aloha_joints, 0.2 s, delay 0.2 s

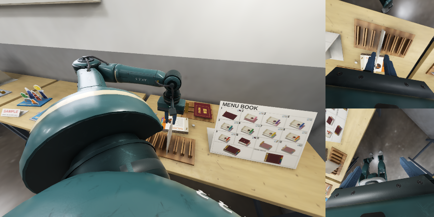R joints 139 43 -108 106 -52 97 -121, 375 -182 457, 0 0 -100, 0 -100 0, 110. L joints 63 94 -67 134 -91 86 -96, 292 361 220, 0 -1 -100, -69 72 -1, 23. Torso joints 484. Base. Head 59 40. Camera 73 73 602, 40 65 -64, 86 -52 0
[1.108, 1.647, -1.171, 2.335, -1.584, 1.496, -1.684, 0.21, 2.433, 0.758, -1.893, 1.853, -0.909, 1.695, -2.106, 1.00, 0.484, 0.000, 0.000, 0.000, 1.026, 0.700]

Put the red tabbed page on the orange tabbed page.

[1.034, 1.628, -1.234, 2.323, -1.680, 1.401, -1.672, 0.12, 2.433, 0.758, -1.893, 1.853, -0.909, 1.695, -2.107, 1.00, 0.484, 0.000, 0.000, 0.000, 1.024, 0.700]
